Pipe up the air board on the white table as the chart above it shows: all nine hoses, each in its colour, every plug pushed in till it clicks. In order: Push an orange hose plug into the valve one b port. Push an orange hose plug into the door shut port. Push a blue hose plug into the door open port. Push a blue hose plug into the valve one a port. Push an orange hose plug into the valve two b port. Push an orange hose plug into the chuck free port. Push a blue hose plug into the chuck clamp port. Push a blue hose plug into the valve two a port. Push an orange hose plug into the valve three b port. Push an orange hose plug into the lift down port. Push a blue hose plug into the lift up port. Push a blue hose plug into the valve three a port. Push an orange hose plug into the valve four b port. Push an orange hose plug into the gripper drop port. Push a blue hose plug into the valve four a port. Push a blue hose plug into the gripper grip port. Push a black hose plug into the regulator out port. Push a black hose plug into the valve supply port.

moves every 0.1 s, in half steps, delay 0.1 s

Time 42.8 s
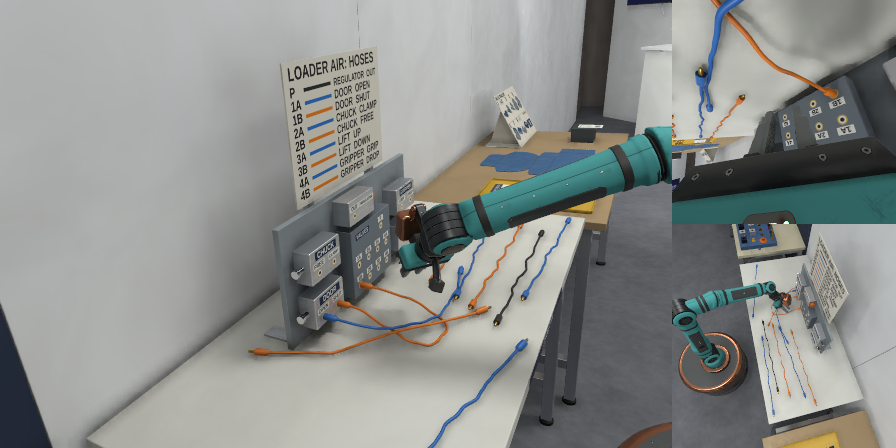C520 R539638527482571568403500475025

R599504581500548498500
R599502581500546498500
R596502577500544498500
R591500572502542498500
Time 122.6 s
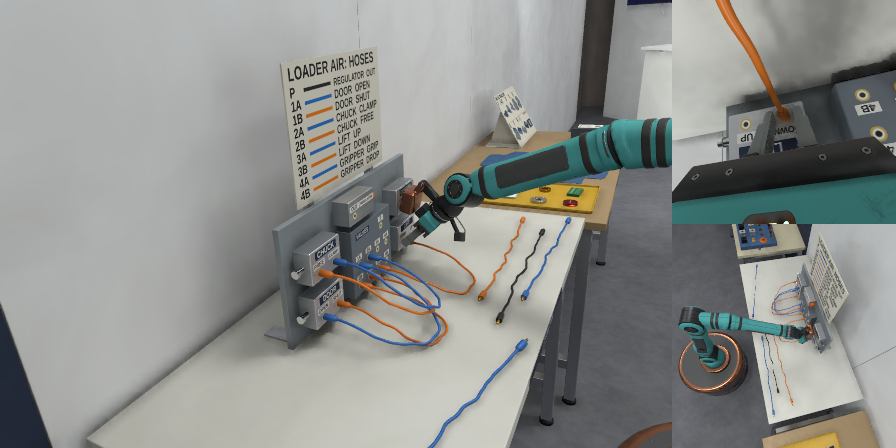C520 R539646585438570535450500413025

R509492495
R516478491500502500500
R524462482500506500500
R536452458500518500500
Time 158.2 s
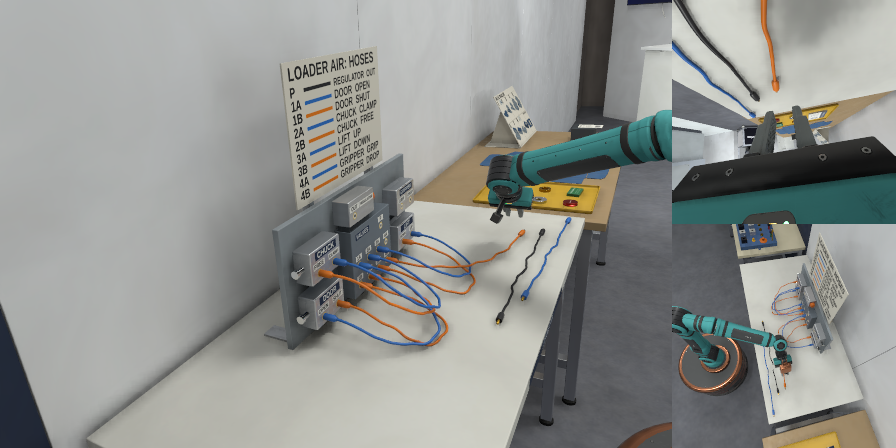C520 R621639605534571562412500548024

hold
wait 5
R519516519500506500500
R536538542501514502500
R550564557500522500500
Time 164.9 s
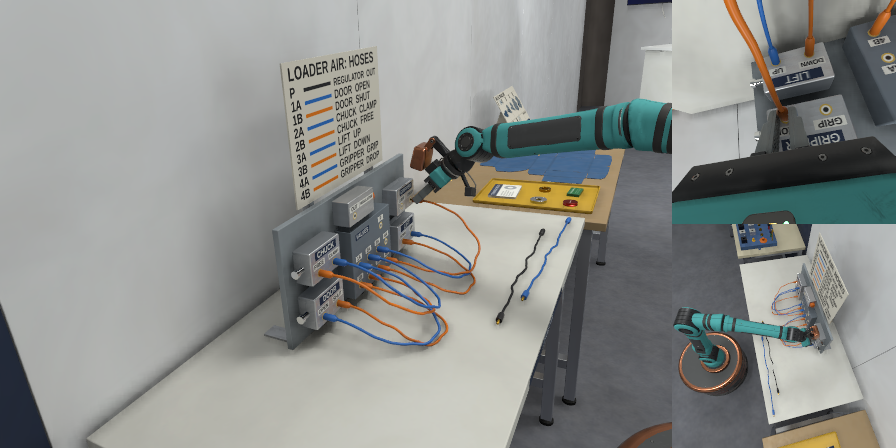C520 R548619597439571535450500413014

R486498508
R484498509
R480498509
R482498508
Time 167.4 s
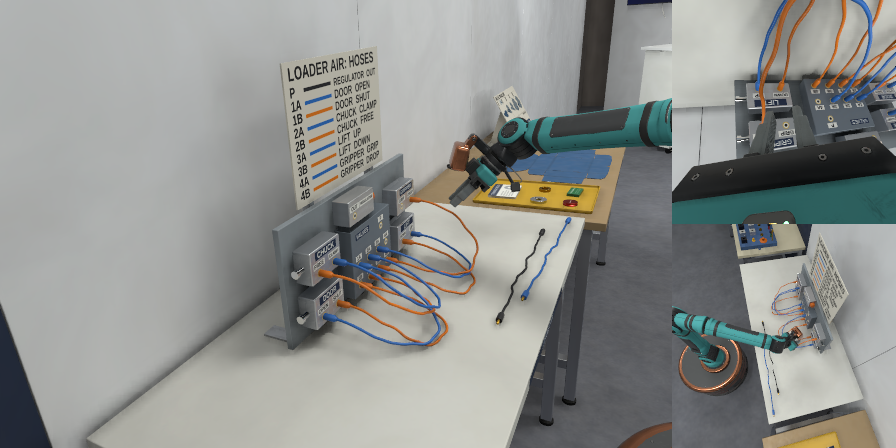C520 R572619575429570504495500400025

R569546423500452498500
R567548422498452498500
R566550422498452500500
R565552421498452500500
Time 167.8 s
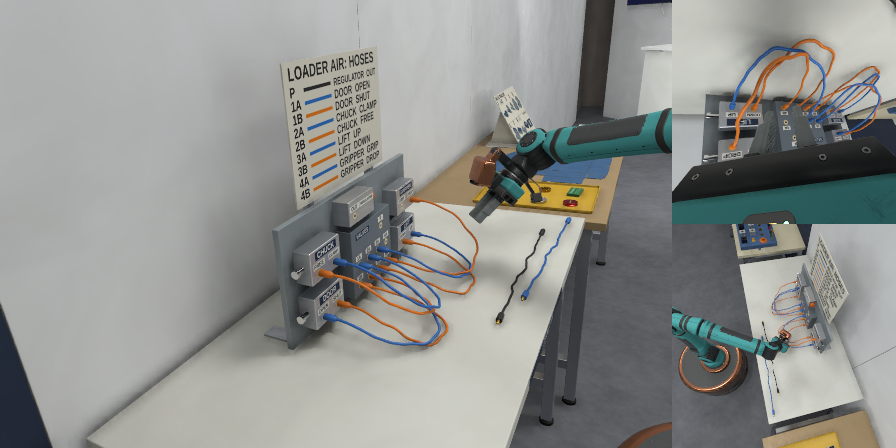C520 R584627562431570484523501403025

R565552420499452498500
R566552421499452497500
R566552422499450497500
R567550422498452499500
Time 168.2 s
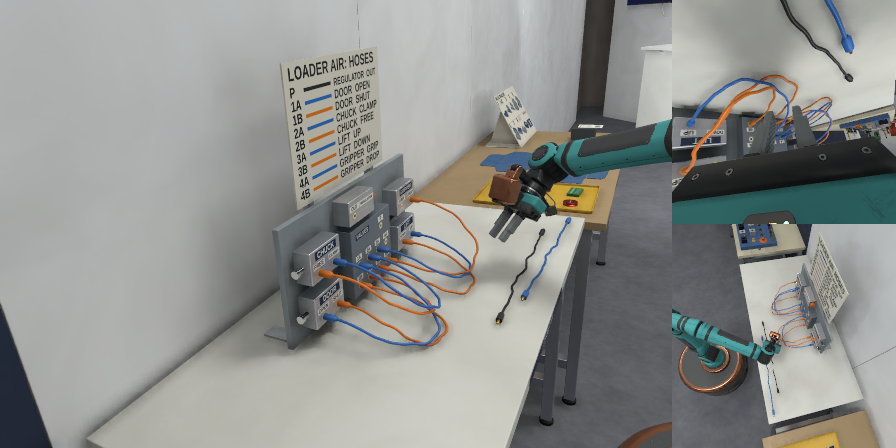C520 R597637547439571463552501415025

R565544425498454499500
R561538433498460499500
R550528445500466497500
R531516466500478497500
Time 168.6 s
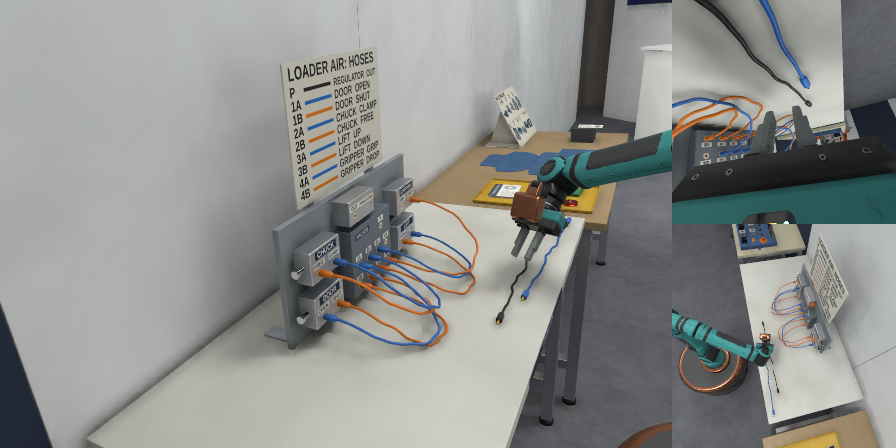C520 R607644536450570450571501430025

hold
R505502493
hold
hold
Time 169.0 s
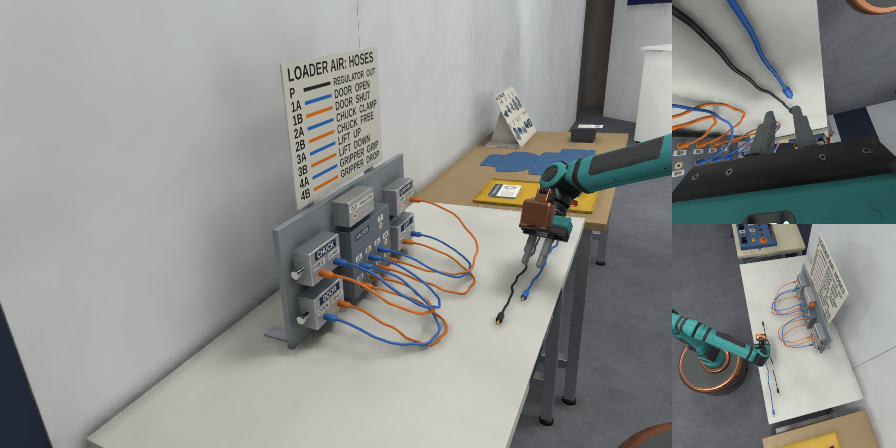C520 R608645534453571447575500433025

R487510477500490500500
R473522455500482500500
R463540439500476500500
R466548442500476500500
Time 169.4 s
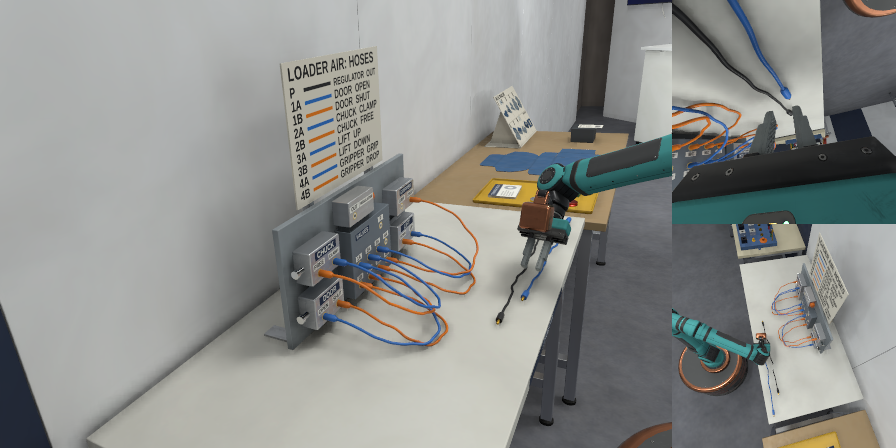C520 R606647529457571444579500438025

R479550458500482500500
R490544478
R497534492
R501524497
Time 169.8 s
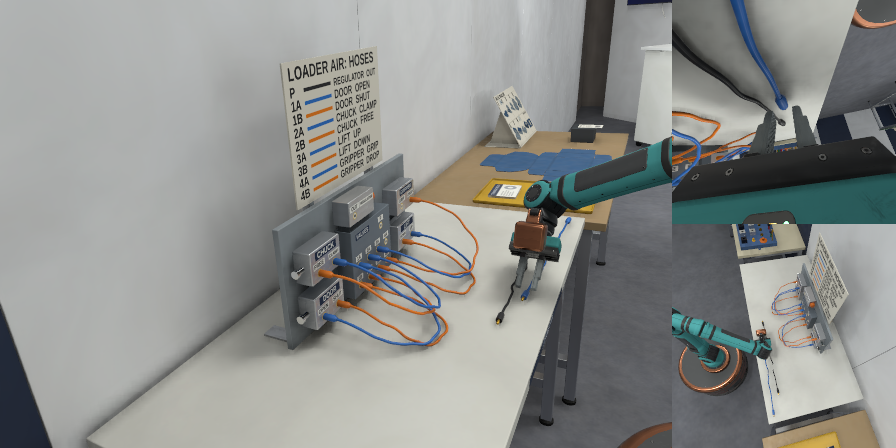C520 R602656523462571440584500446025

R501514497
hold
hold
hold
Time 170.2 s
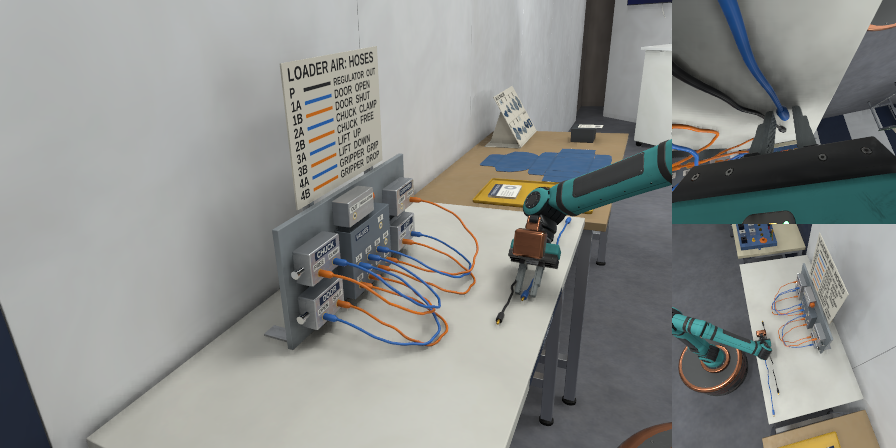C520 R602659523462571440584500446025

R502498499500500500476
hold
hold
hold
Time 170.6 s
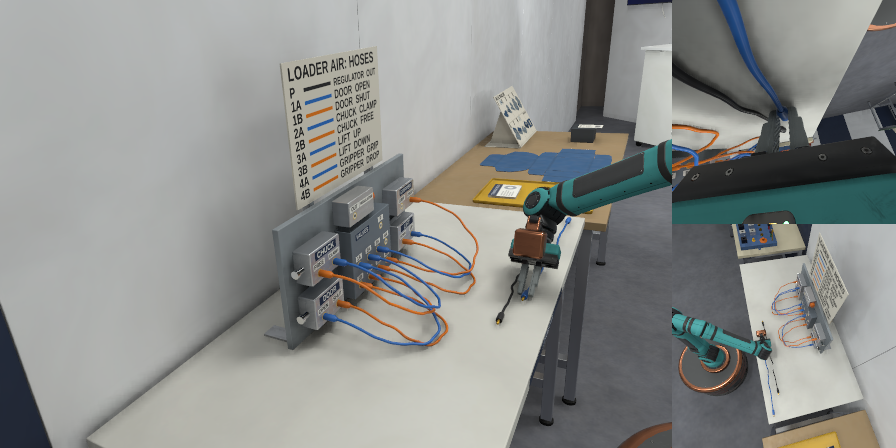C520 R602659523462571440584500446013

R500494500
R498476501501506502500
R494454502501514502500
R479440509501526502500
R462438516500536500500
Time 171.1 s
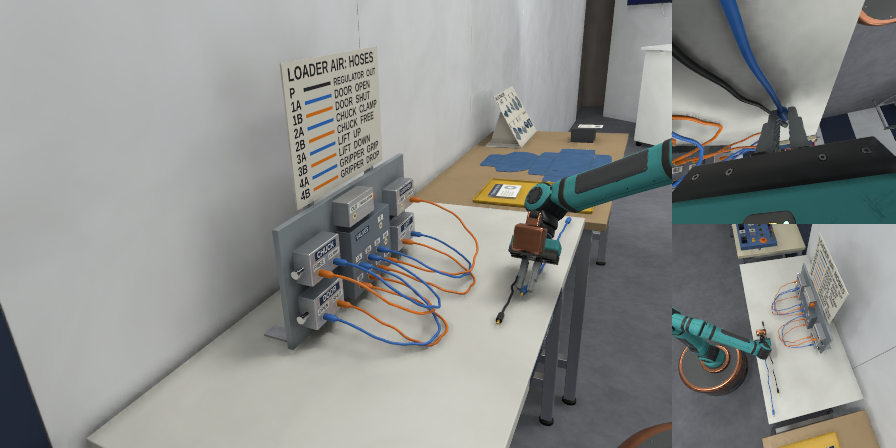C520 R601653523458571443580500441013

R445450526500542500500
R435458531500546500500
R431466532501546501500
R429470532500546503500
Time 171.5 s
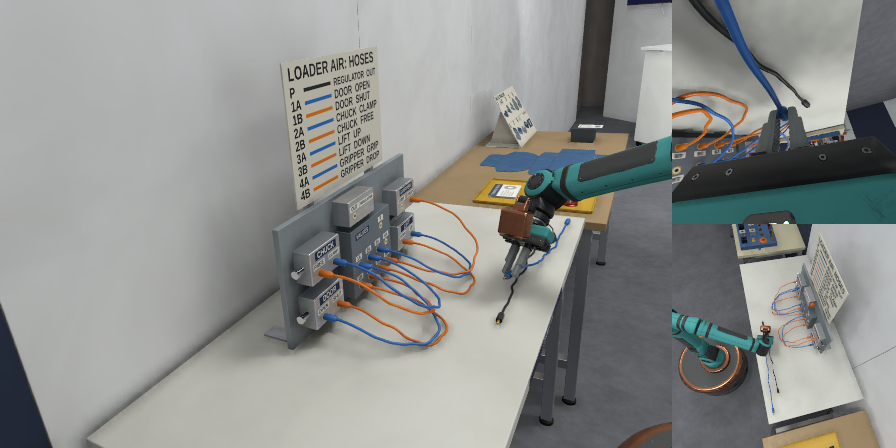C520 R589645529444571457560499420013

R427472534500546503500
R427476534502548501500
R425478534502548501500
R426480534502548501500
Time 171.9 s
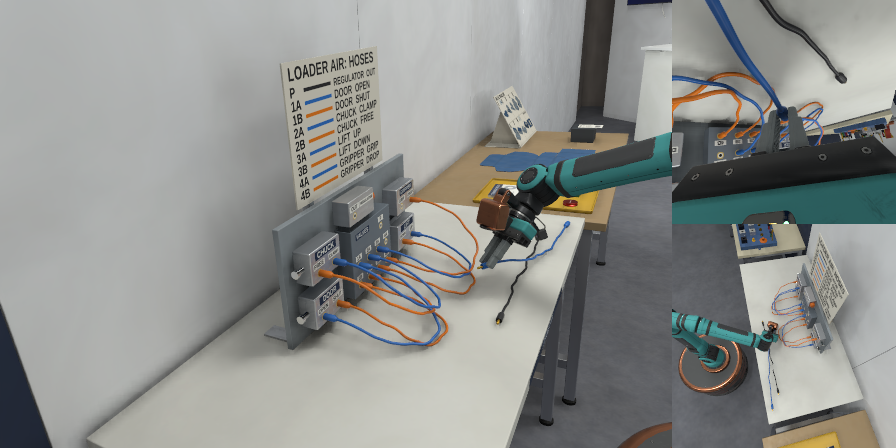C520 R576641535435571474536499407013

R426480536501546503500
R426482536501546503500
R426482536501546502500
R426484534502546500500
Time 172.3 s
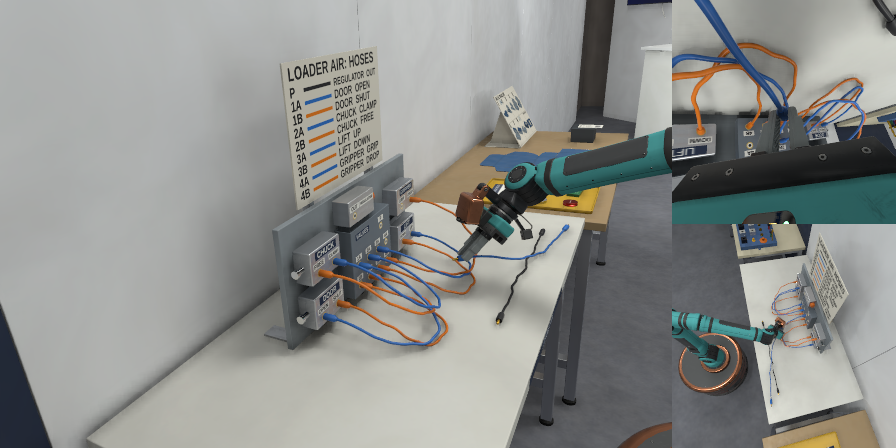C520 R565639541430571490513499401013

R425484535502546500500
R426484536502546500500
R424484537502546502500
R424486536502546502500
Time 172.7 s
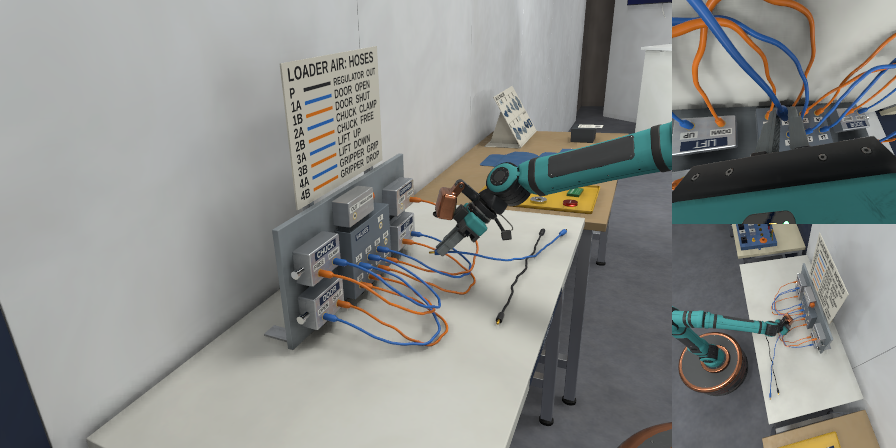C520 R552636547431571510486500401013

R425488537500546500500
R426488536500546500500
R429490537502542501500
R435492532503536501500
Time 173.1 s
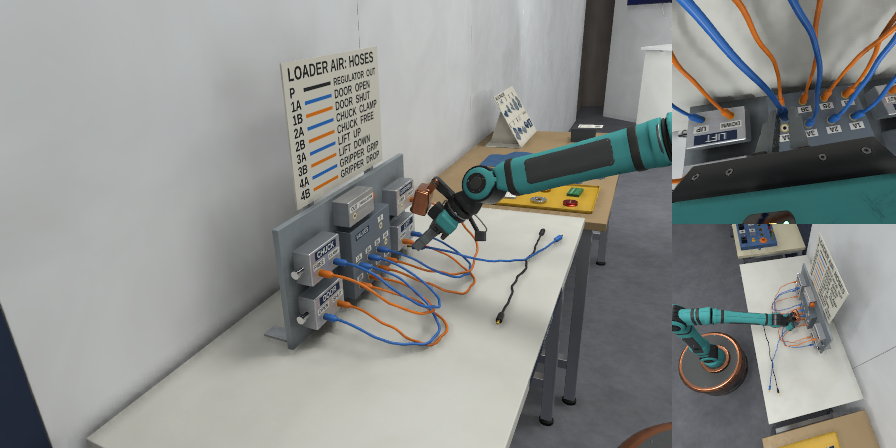C520 R539635554436572528460499408013

R449494527503524501500
R462494522
R479498512
hold
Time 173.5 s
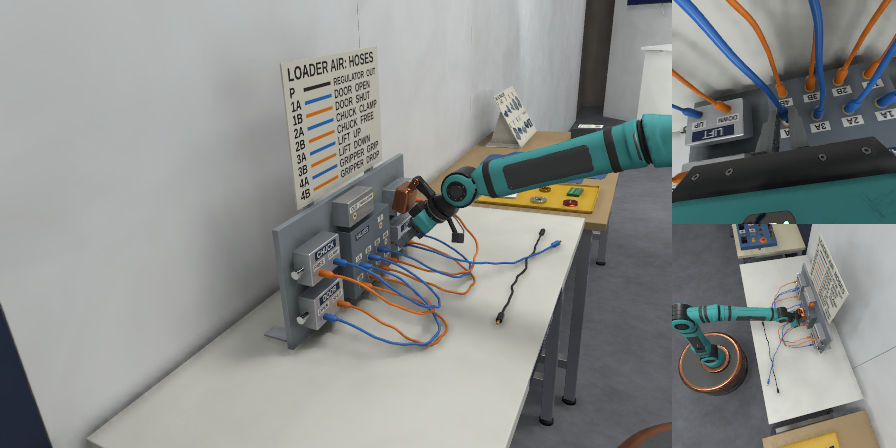C520 R531634558439571535451500413013

R500498500
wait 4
R503496501
hold
hold
hold
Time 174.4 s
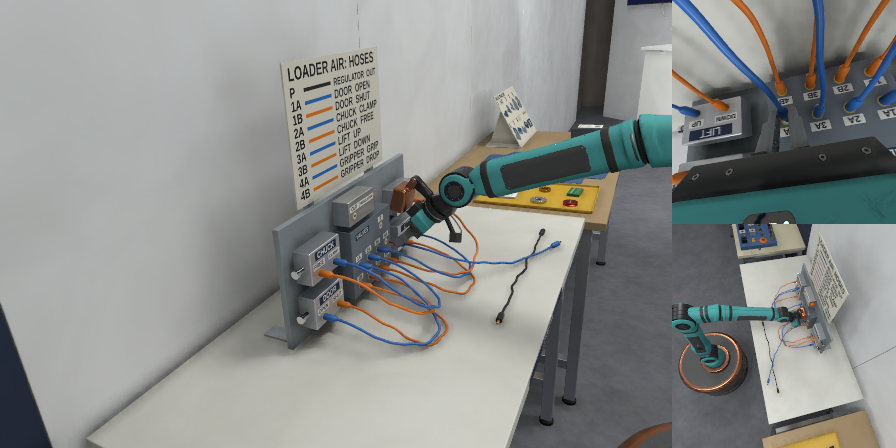C520 R531634558439571535451500413013

hold
R499498503
R494498506
R490498506
R490498506
R490498506
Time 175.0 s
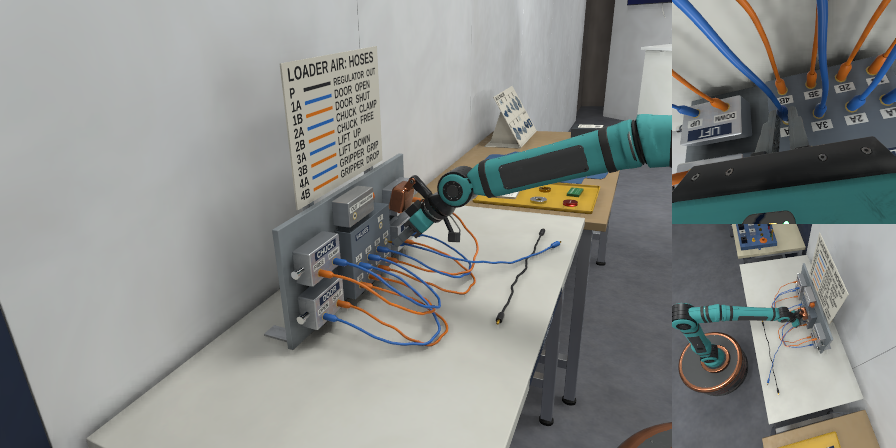C520 R529635559439571535451500413013

R490496506
R490496506
R488498507
R488498507
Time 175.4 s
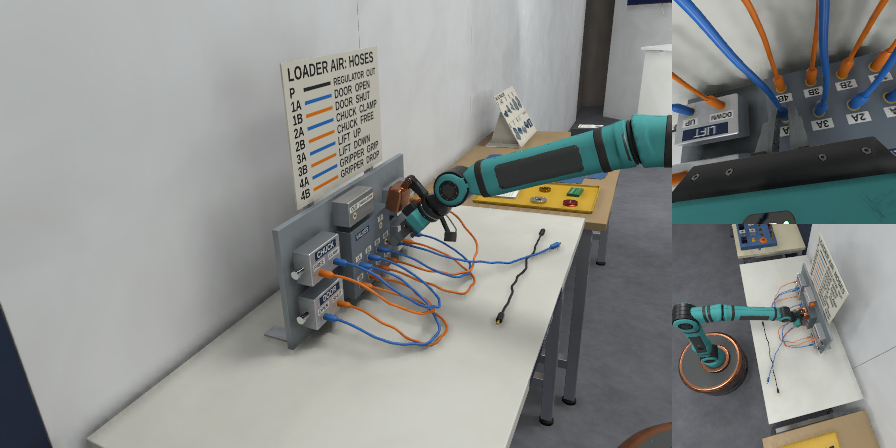C520 R527634560439571535451500413013

R488498507
R486498508
R485498511
R484498512
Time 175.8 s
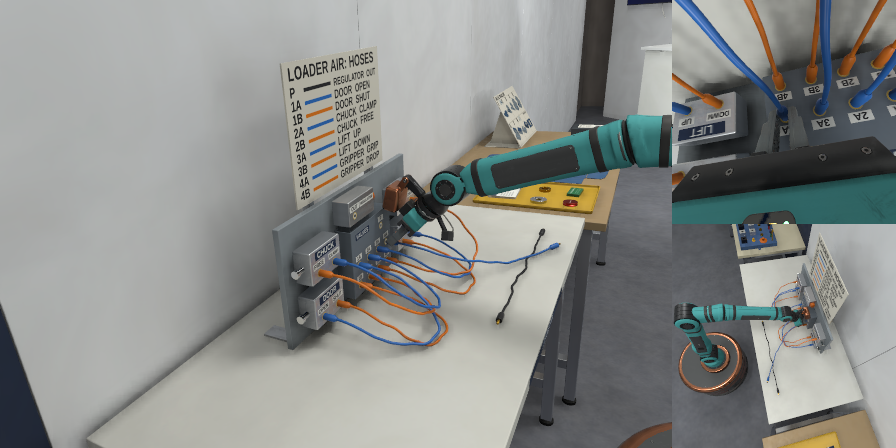C520 R526634561439572535451500413013

R485498511
R502498499501500502500
hold
R502498499
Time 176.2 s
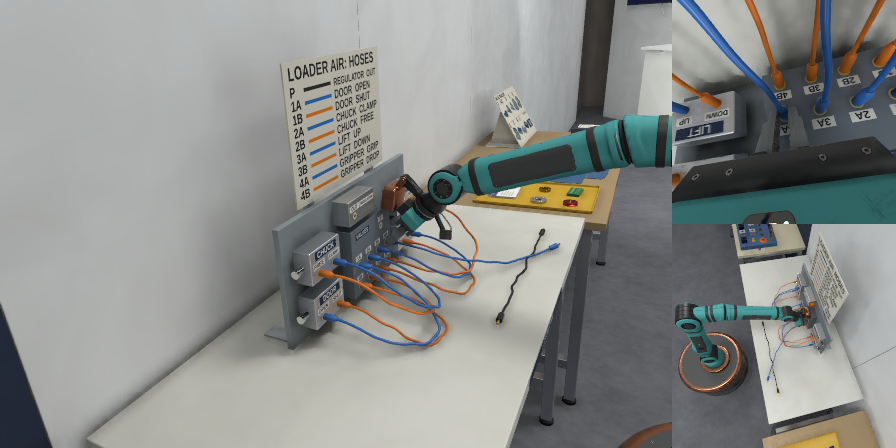C520 R526634561439572535451500413013

hold
hold
hold
hold
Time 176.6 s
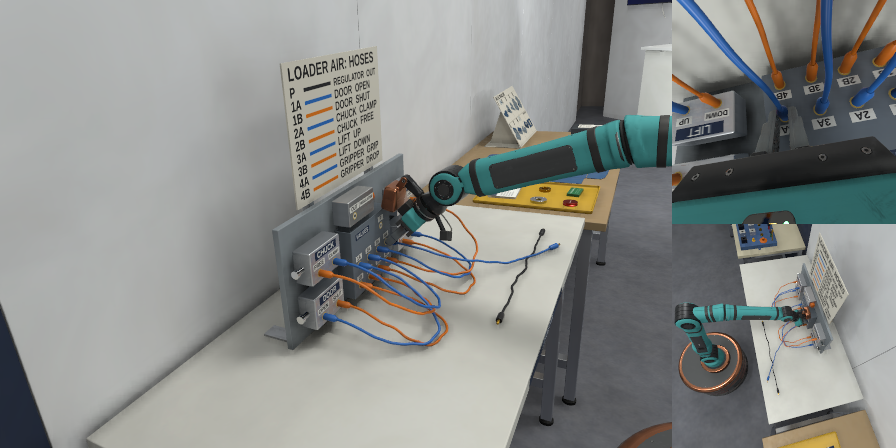C520 R526634561439571535451500413013

R503498501501500502515
R504498500501500502511
R505498497
R509494495
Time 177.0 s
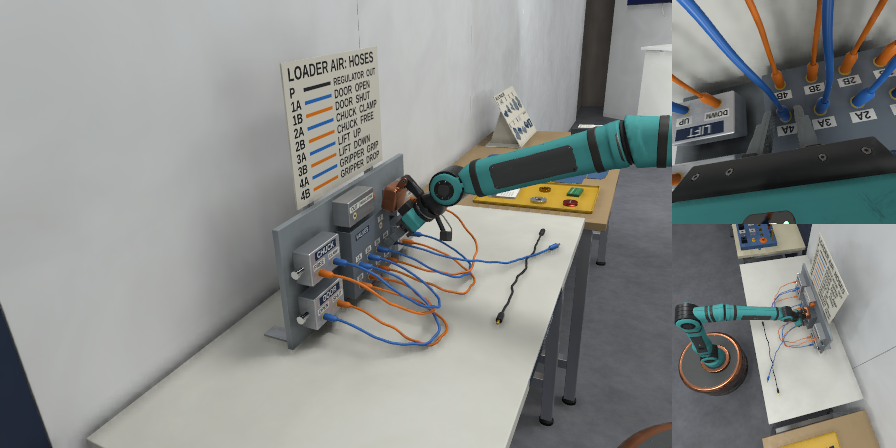C520 R526635561439571535451500413024

R516478491500504500500
R527462487500508500500
R547454485500520500500
R566458486500532500500
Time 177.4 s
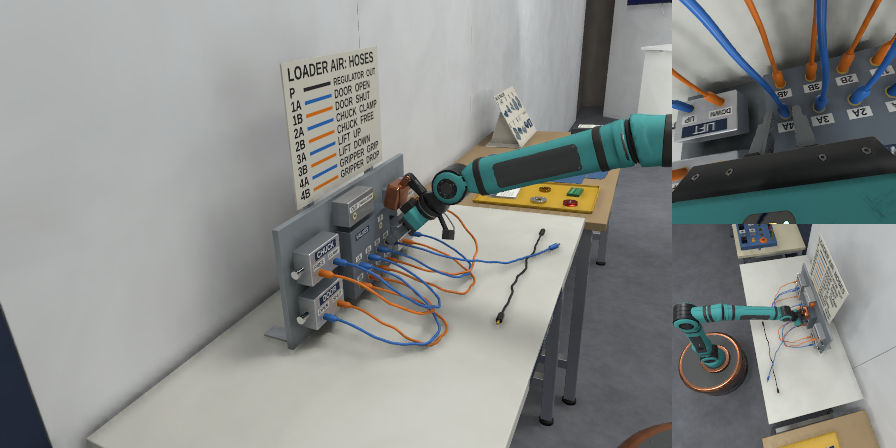C520 R528631560440571537448500415024

R581470494500542500500
R588480499500546500500
R589488505500546500500
R590492506500546500500
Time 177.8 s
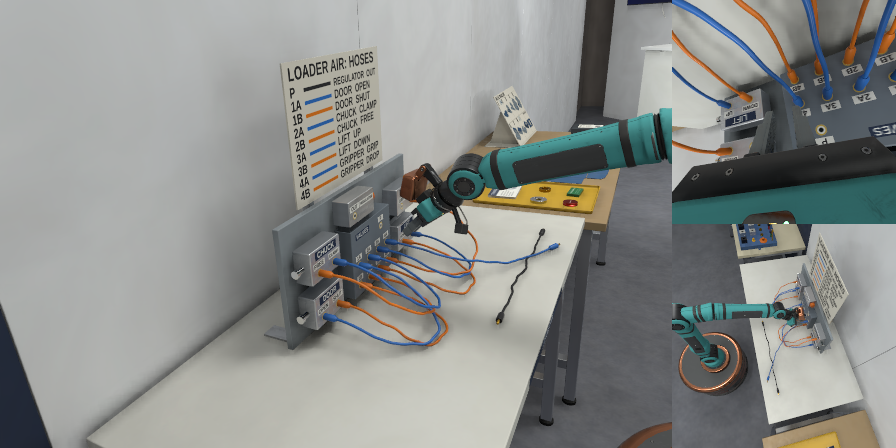C520 R542626558450571550429500429024

R591496511500546500500
R591498515501548498500
R590500518501548498500
R589500519501548498500
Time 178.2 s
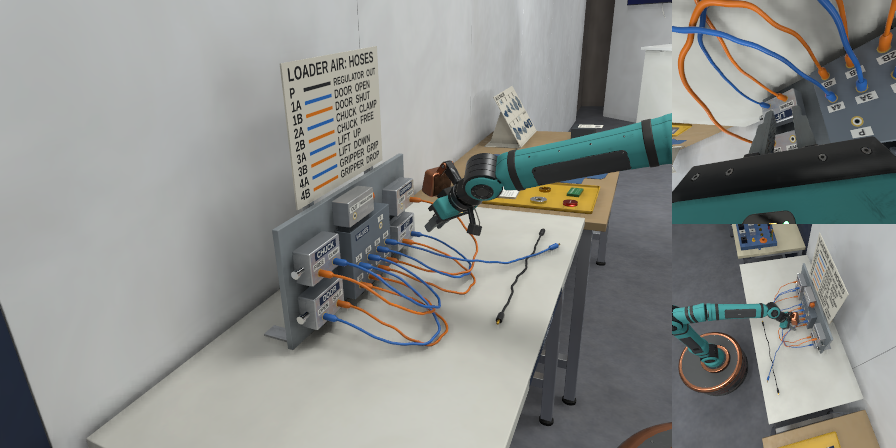C520 R557626560465571561413499451024

R588502521501546498500
R588504523501546498500
R589506525501546498500
R589508525500548500500
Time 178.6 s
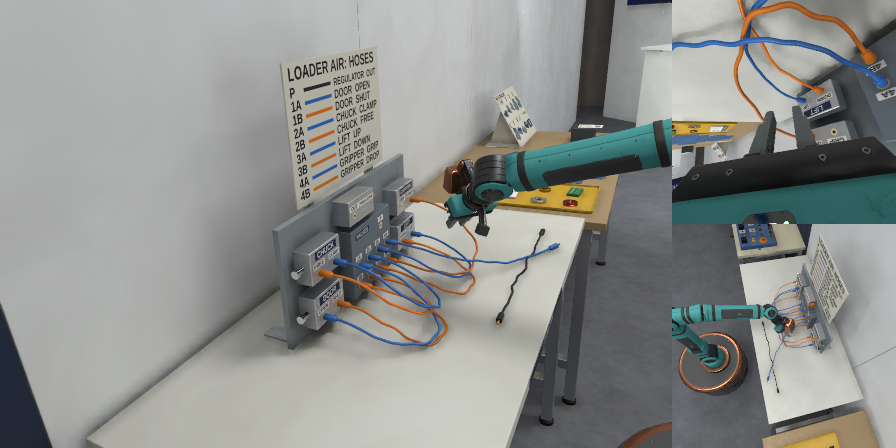C520 R572626564483571569403500476024

R588510527500548500500
R587512528500548500500
R586512530500546498500
R584514529500546498500
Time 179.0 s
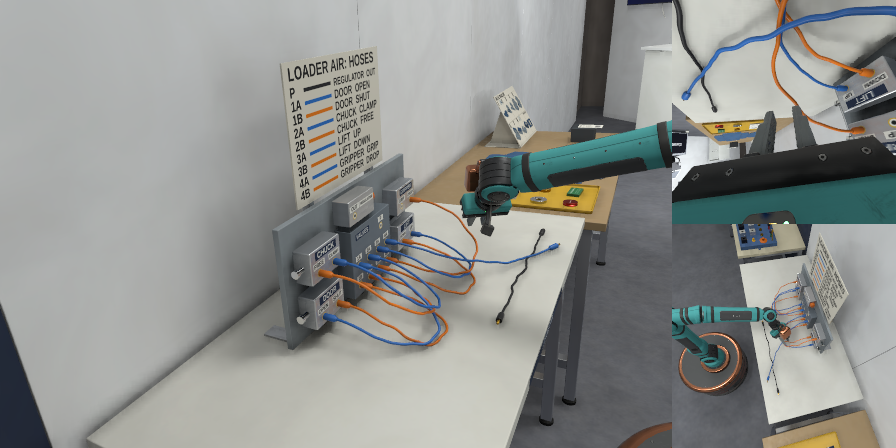C520 R587628569502571571400499504024

R584516528500546498500
R585520528500548498500
R585520527500548498500
R585522528499548498500
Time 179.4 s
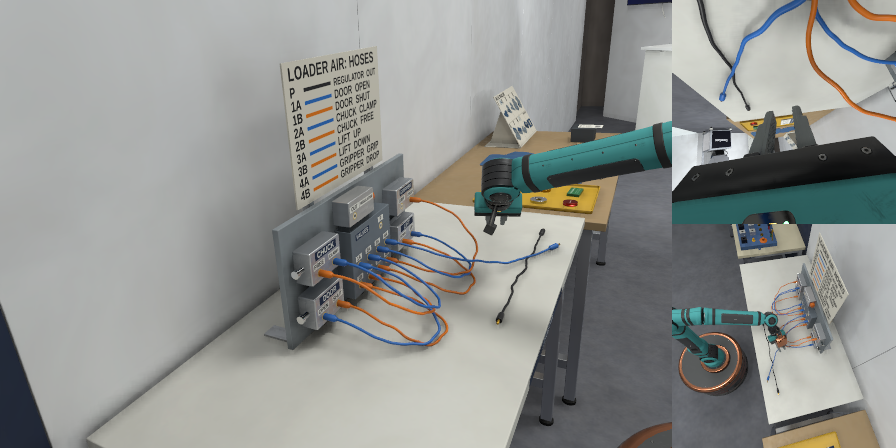C520 R601631574521571568405499531024

R584522527499546498500
R584524526499546498500
R585524523499546498500
R584522521499546498500
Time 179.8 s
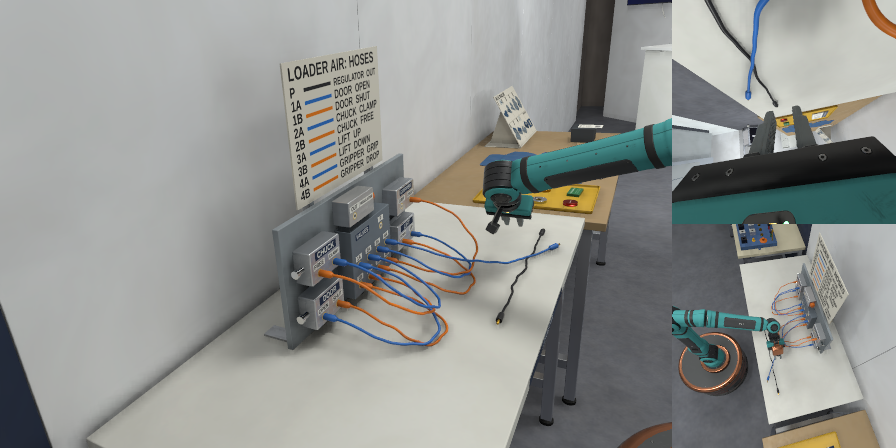C520 R615635579539571559417499555024

R577518518499542498500
R564512515499536498500
R541508508499524499500
hold
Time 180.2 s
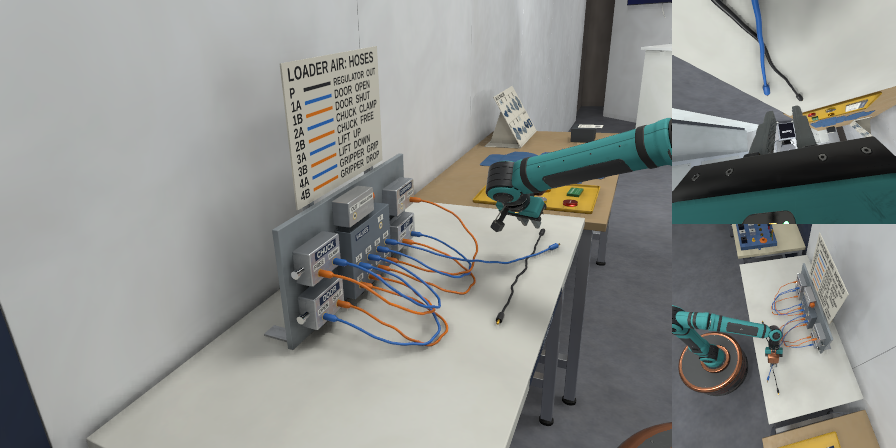C520 R628639582553571547433500575024

hold
R501498498500500500500
hold
R506500500
R524510505500504500500
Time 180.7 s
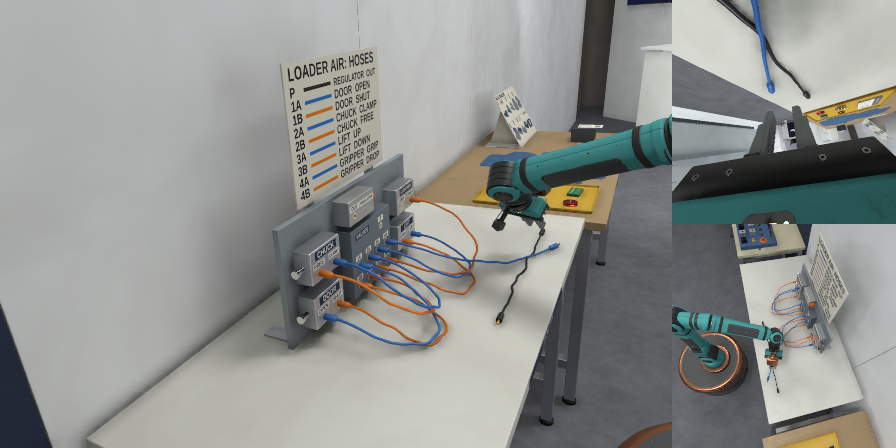C520 R629639583553571546434500576024

R546524514500510500500
R565544522500516500500
R573558524500518500500
R561564520500516500500
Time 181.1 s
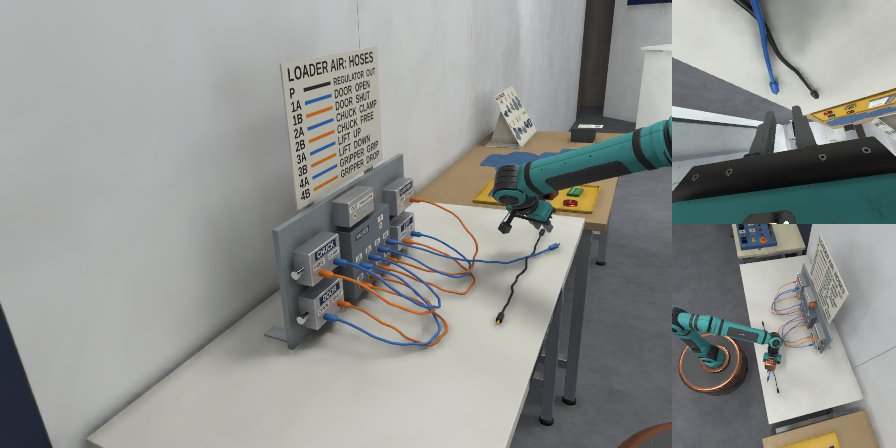C520 R640647586557571541441500581024

R545562513500514500500
R523552506
R511544502
R503530499
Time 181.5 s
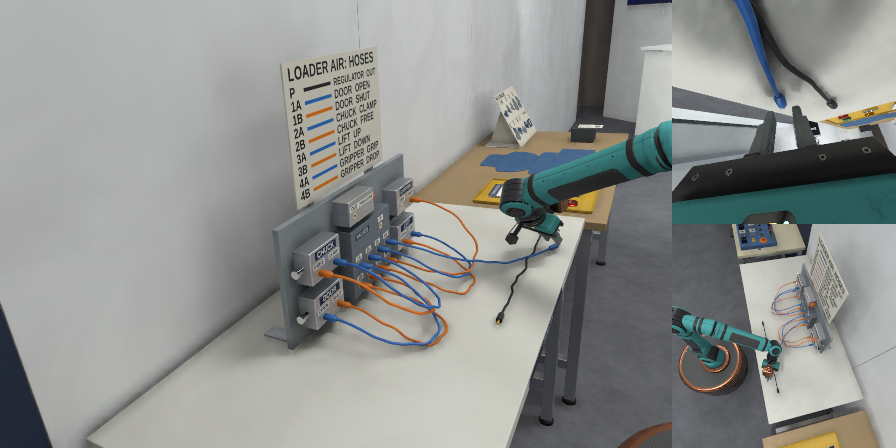C520 R644656588559571538445500584024

R501522498
hold
hold
hold
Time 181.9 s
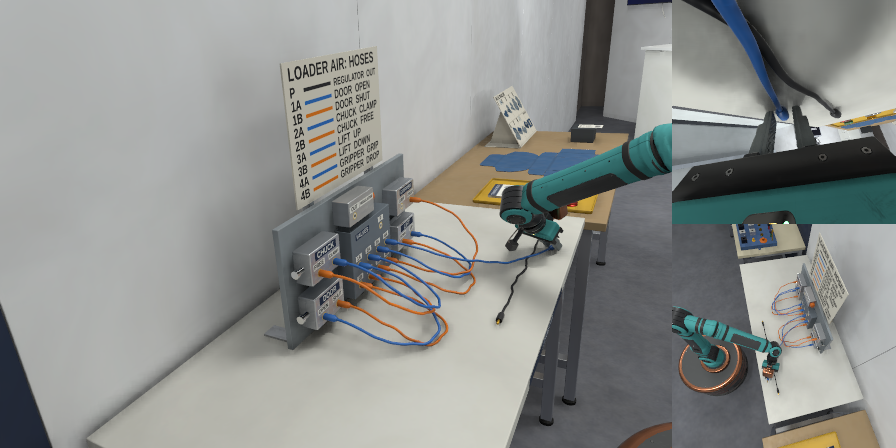C520 R644659588559571538445500584024

R501498498
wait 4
R499498497
hold
hold
hold
R501498498500500500476
hold
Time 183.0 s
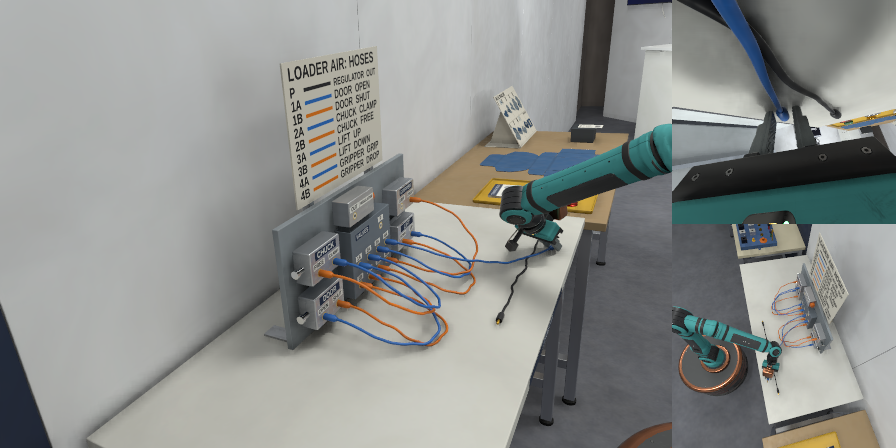C520 R644659588559571538445500584024

hold
hold
R501494498
R498474496502492501500
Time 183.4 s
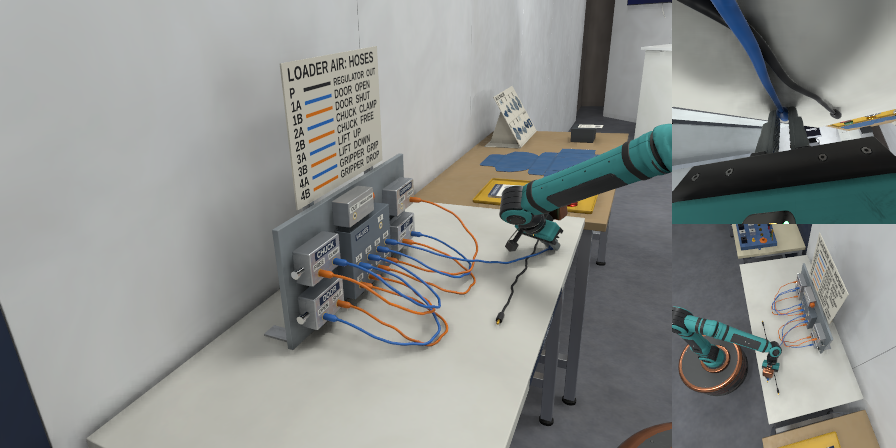C520 R644659588559571538445500584014

R491450496502484501500
R474436492502472501500
R457434492500462500500
R440442489500454500500
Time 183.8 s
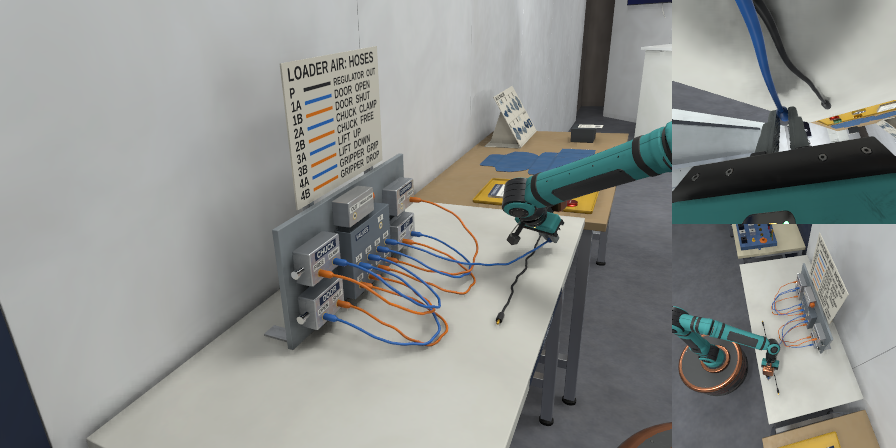C520 R639649587552571548432500573014

R431446488500452500500
R428452487501452501500
R426456487501452502500
R423458488501452502500
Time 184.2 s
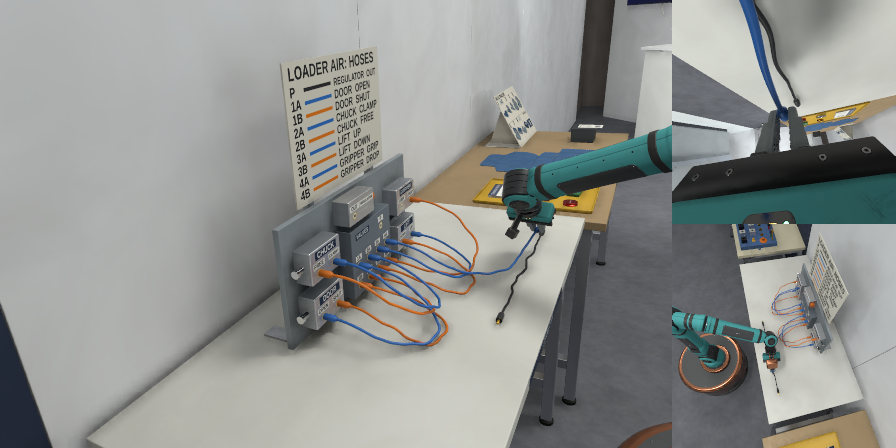C520 R626641585536571561414500551014

R423460488501452502500
R423462488501452502500
R422464487501452502500
R420464487500450500500
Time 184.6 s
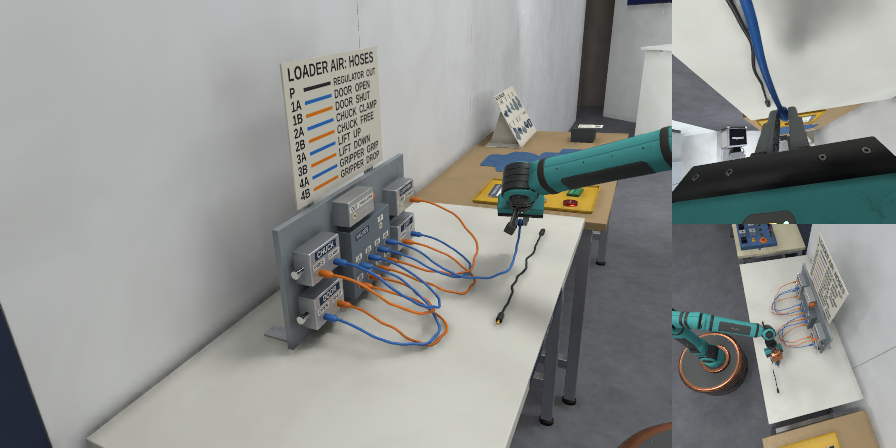C520 R615635583520570568404500528014

R419466488500450500500
R422466488498452502500
R422466489500452502500
R419468487500452502500
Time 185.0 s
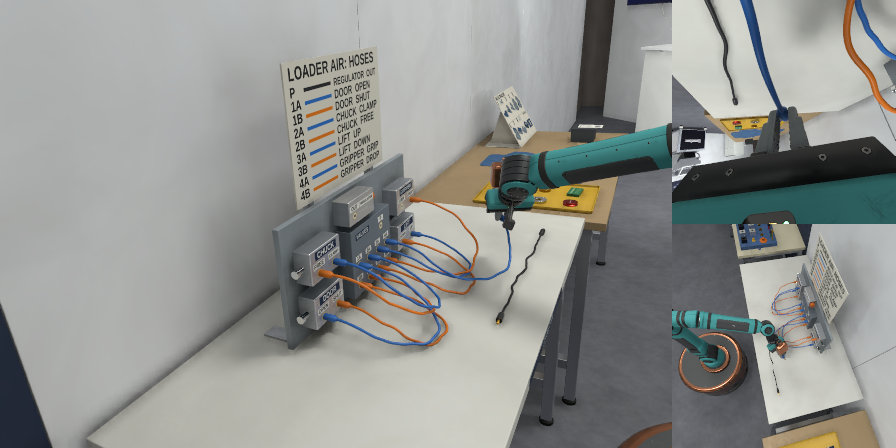C520 R601630581500571571400501500014

R418470488500450502500
R419472488500452502500
R419472490500452502500
R418474490500452502500
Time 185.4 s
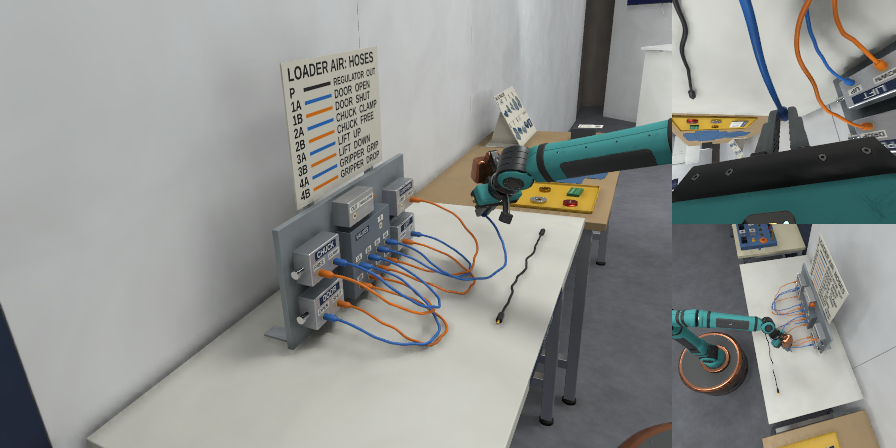C520 R586625579480571568404501471014

R417476490499452502500
R416478492499452502500
R416480492499452502500
R415484497499450502500
